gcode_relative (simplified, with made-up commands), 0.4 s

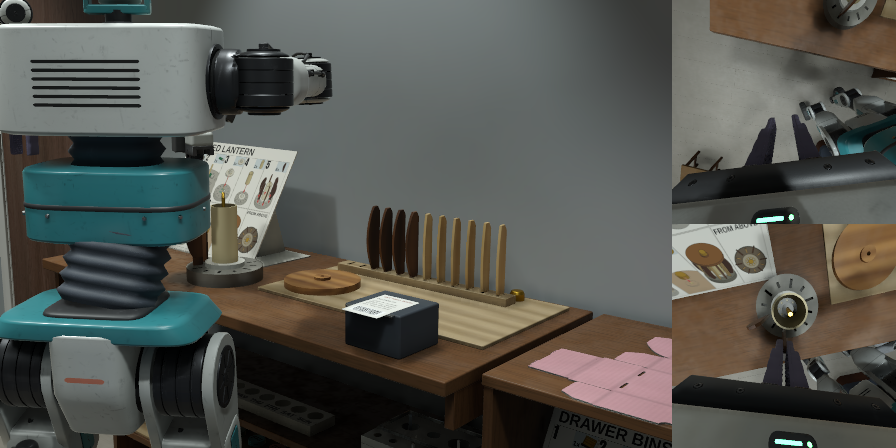R 486 13 166, 0 0 -100, -83 -56 0, 5. L 300 300 308, 0 0 -100, -26 -97 0, 30. Base. Camera -1257 -539 482, 97 14 -19, 14 -99 0

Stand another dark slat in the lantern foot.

T1 G91 G1 X0.0 Y0.0 Z-16.2 A0.0 B0.0 C0.0 S0.2
